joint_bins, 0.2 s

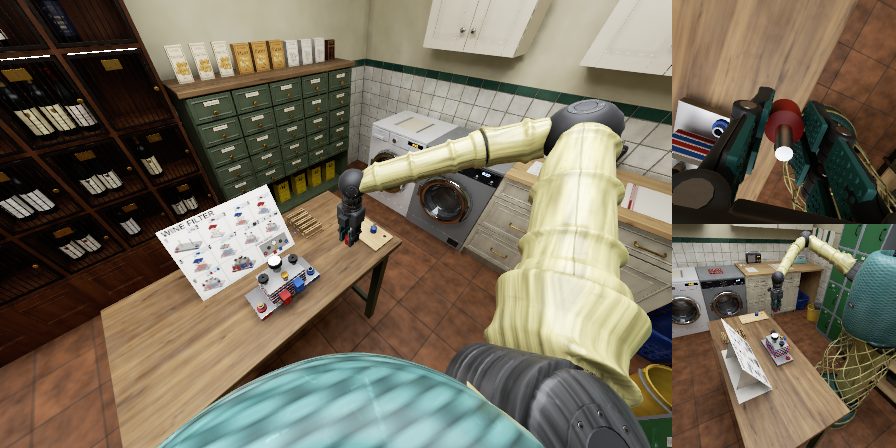R joints 118 57 47 122 93 66 122, 613 -287 206, 1 0 -100, -90 -44 -1, 28. Torso joints 820. Base. Camera 125 -33 811, 66 -27 -70, -38 -92 0

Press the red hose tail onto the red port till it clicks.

122 113 136 138 126 125 144 43 130 128 128 128
